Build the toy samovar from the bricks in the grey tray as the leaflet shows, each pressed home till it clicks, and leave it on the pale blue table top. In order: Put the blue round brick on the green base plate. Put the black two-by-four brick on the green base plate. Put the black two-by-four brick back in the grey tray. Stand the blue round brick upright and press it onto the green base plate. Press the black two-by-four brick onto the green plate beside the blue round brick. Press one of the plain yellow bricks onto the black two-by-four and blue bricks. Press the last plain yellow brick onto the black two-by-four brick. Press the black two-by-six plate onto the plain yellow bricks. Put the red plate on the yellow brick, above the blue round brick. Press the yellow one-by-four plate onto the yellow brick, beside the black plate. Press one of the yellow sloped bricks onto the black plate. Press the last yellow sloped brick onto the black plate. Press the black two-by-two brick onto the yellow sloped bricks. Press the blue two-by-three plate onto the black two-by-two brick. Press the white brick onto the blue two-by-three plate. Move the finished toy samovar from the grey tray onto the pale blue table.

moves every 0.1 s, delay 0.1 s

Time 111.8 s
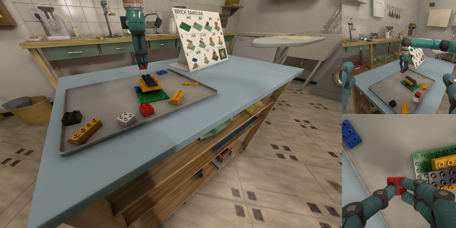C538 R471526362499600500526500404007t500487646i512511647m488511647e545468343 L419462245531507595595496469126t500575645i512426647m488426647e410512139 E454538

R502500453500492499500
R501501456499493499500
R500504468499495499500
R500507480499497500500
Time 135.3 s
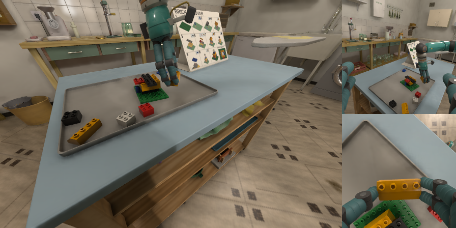C538 R500527330526596496489499401058t500463645i512537646m488537646e560468342 L419461246531507595595496469126t500575645i512426647m488426647e410512139 E454538

R489498503500465500500e486487502
R489499504500465500500
R490500503499466500500
R490499503500465500500
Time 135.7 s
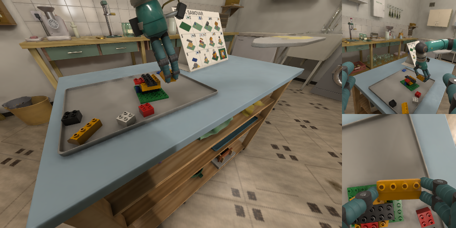C538 R495526331524596510539499408058t500463645i512537646m488537646e555465343 L419462246531507595595496469126t500575645i512426647m488426647e410512139 E454538

R490500503500465500500
R489500503500466500500
R489499504500466500500
R490499504500465500500
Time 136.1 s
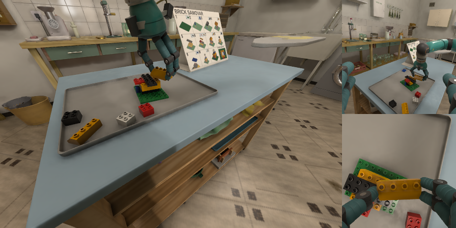C538 R490526333516596521580500440058t500463645i512537646m488537646e553465343 L419461246531507595595496469126t500575645i512426647m488426647e410512139 E454538

R491499504500465500500
R491500504499465500500e507493499
R490500504499465500500e508492499
R490499504500466500500e509498499
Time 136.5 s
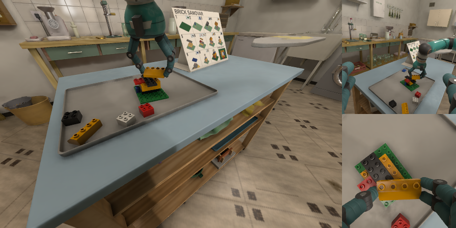C538 R486526335503597526599500488058t500463645i512537646m488537646e555463343 L419462245531507595595496469126t500575645i512426647m488426647e410512139 E454538

R491500504500466500500
R492502504500471500500
R494505503500479500500
R497507502500487500500
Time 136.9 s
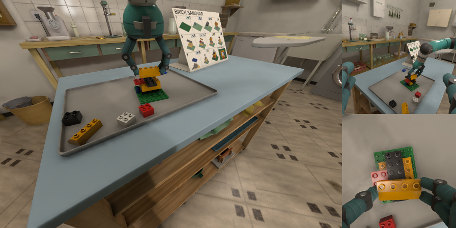C538 R481526336491596525595500533058t500463645i512537646m488537646e559462343 L419462245531507595595496469126t500575645i512426647m488426647e410512139 E454538

R499504501
hold
hold
R501503500499500502500
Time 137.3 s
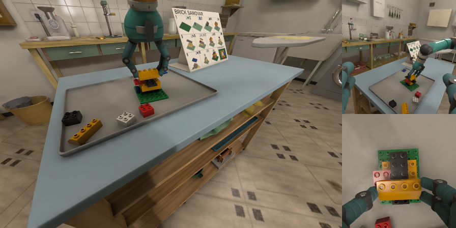C538 R481527337489596525592500540058t500463645i512537646m488537646e560463342 L419462245531507595595496469126t500575645i512426647m488426647e410512139 E454538

R502506501499500503500
R502507501
R500505500500500501500
R499503500
